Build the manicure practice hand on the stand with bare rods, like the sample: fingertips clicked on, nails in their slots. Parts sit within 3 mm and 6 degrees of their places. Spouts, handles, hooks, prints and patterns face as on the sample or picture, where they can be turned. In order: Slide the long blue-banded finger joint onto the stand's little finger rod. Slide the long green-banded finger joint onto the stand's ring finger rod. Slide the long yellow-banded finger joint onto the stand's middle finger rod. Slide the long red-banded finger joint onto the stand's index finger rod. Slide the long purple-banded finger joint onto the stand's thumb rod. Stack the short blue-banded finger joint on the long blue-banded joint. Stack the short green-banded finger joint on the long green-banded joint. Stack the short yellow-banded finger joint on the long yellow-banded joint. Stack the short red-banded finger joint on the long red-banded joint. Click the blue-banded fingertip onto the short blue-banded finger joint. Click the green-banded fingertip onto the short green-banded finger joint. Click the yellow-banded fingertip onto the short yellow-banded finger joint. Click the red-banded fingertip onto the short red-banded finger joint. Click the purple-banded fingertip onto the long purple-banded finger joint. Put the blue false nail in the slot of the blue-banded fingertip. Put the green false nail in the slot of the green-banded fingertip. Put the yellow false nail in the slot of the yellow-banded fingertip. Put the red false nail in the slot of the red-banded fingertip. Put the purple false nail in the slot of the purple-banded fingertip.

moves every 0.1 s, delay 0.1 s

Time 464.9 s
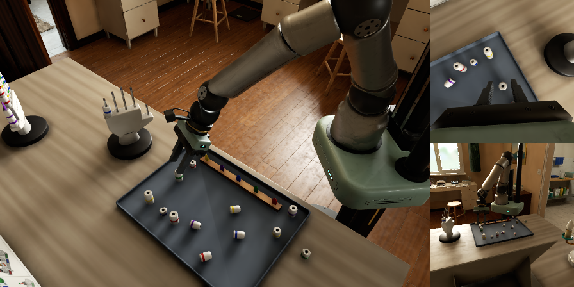C545 R474672396456587477455500589038e563559390

hold
hold
hold
R500509500
R500517500
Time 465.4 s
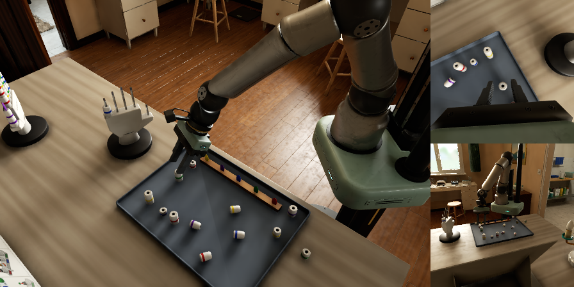C545 R474673396456587477455500589038e562560390

R499519500
R500515500
R500509500
hold
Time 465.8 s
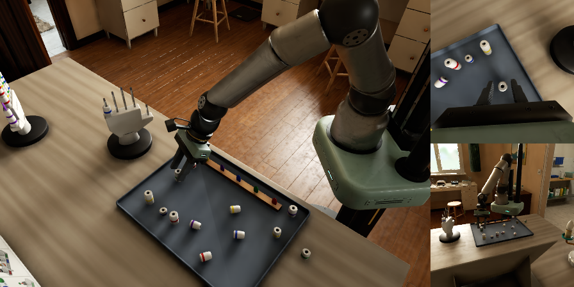C545 R474680396456587477455500589038e558563389

R500500500
hold
R500500500500500500462
hold
hold
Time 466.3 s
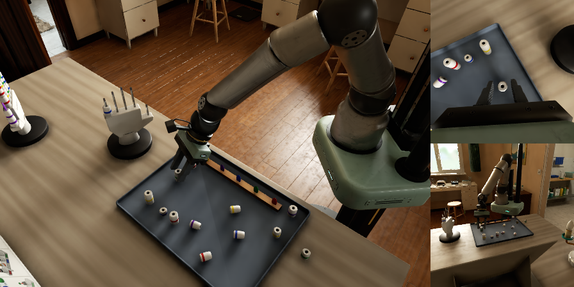C545 R474680396456587477455500589020e558563389

hold
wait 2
R500498500
R500491500
R498482502
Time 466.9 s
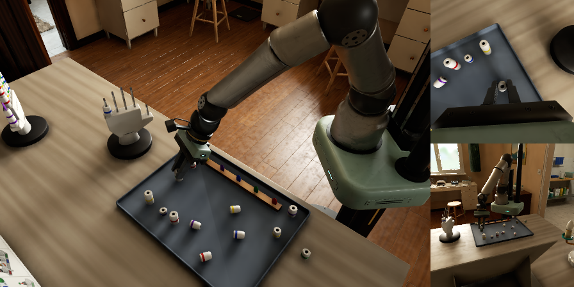C545 R474678396456587477455500589020e559562389

R491471507e510491504
R483465513
R478463517
R475462520
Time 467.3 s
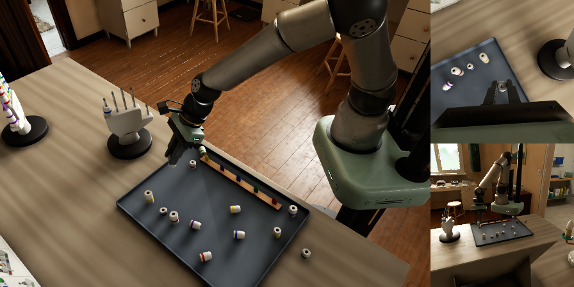C545 R467664402456587477455500589020e562559392

R474462520
R474463520
R474463520
R474463520e490505505
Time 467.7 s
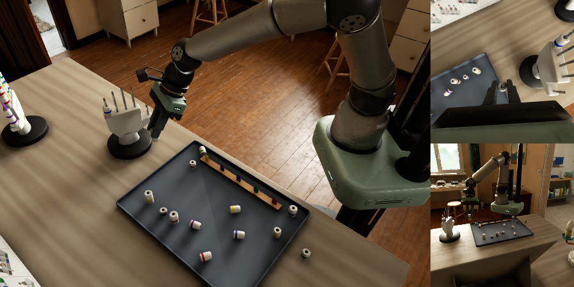C545 R454645412456587477455501589020e559559396

R475463520
R474463520
R472465522
R470470524
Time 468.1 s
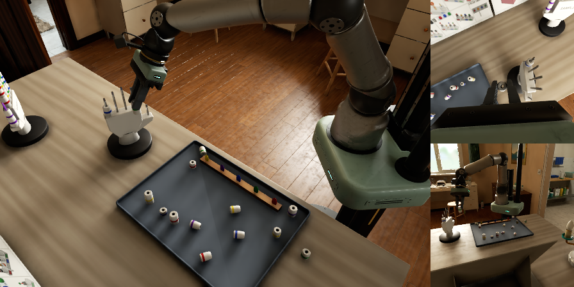C545 R444631420456587477455500589020e552562400

R467480525
R467489525
R474496520
R483498513
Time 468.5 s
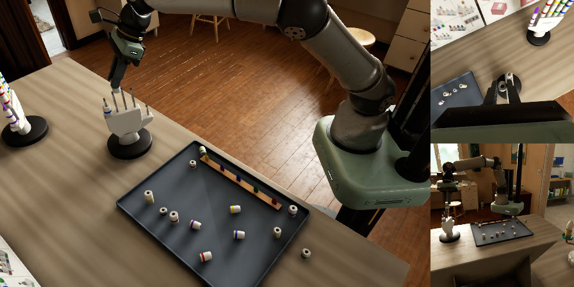C545 R431625432456587477455501589020e540570409

R492499506
hold
hold
hold
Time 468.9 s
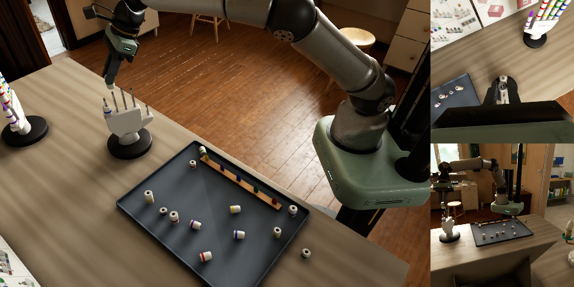C545 R429625433456587477455500589020e538572411

hold
R500505500
R499509500
R499510499
R500511500
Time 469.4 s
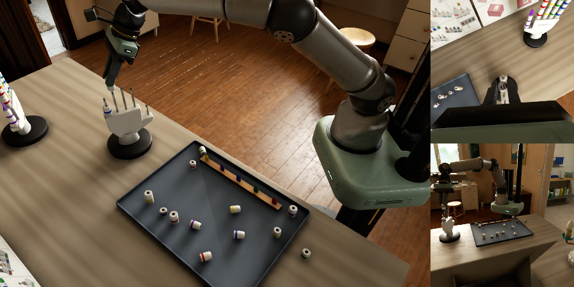C545 R429627433456587477455500589020e538572410

R501521500e497505493
R500532500e496508492
R500536499
R500533500
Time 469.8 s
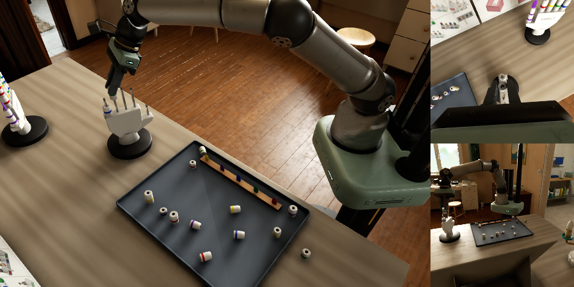C545 R429638433456587477455500589020e536575408

R500522500
R500511500
hold
R500501500
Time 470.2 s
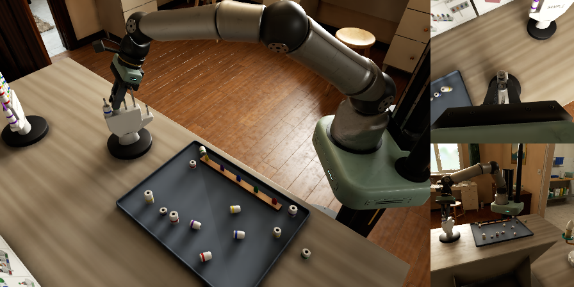C545 R429646433456587477455500589020e535576408

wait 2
R500501500501500500518
hold
R500501500
hold
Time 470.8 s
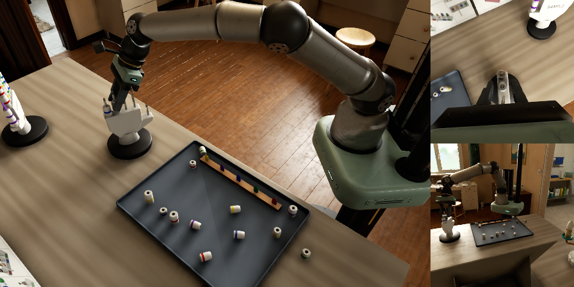C545 R429646433456587478455500589038e535577408

hold
hold
R500494500
R500484500
R501471498
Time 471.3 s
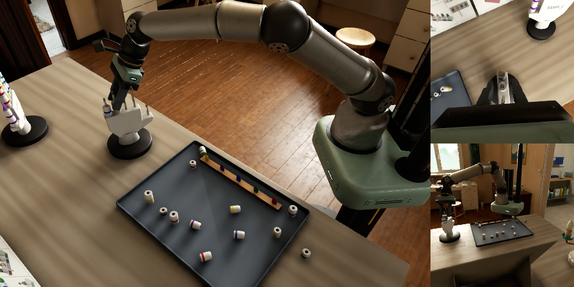C545 R429643433456587478455500589038e536576408

R502458496
R508461484
R516479467e522485480
R521500457e525487472
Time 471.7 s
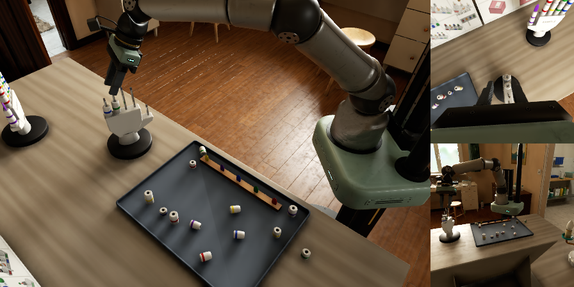C545 R434629422455587478455500589038e542569404

R521518457e523490473
R519530462e518494476
R518537463e514498478
R518539464500500500500e512501480
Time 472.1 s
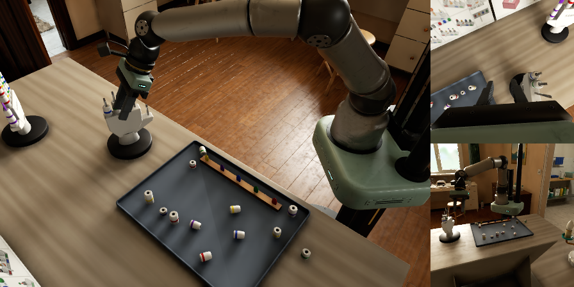C545 R441640407455587478455500589038e551566393

R517538464e511503481
R517537464e509504482
R518538464e508506482
R517538466e506507483
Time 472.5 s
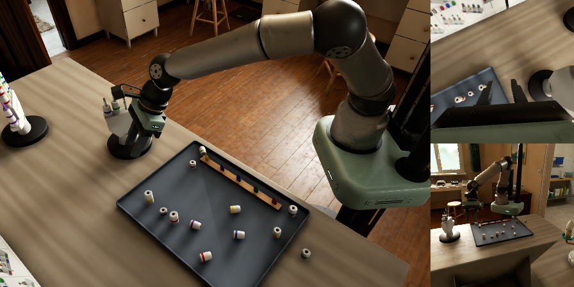C545 R449657391455587478455500589038e555568385

R516537466e505508483
R514531471
R511522479
R506512489
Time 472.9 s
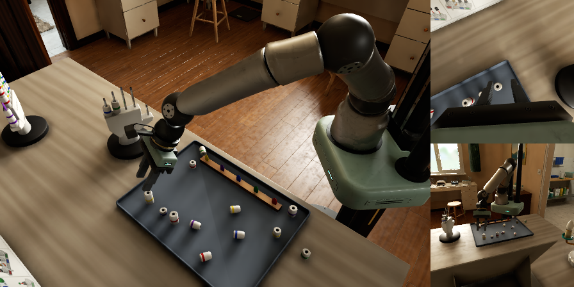C545 R454671378455587478455500589038e556571379

R503505496
R501501499
hold
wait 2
R499507500
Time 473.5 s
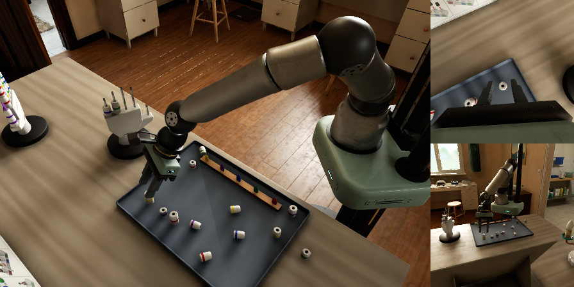C545 R455672377455587478455500589038e556572378

R499515500
R500517500
R501513500
R500507500
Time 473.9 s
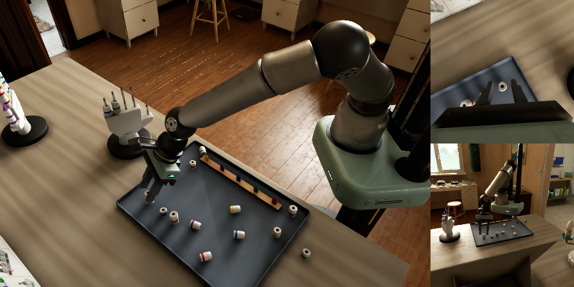C545 R455678377455587478455500589038e554574378

hold
hold
hold
R500500500500501500462
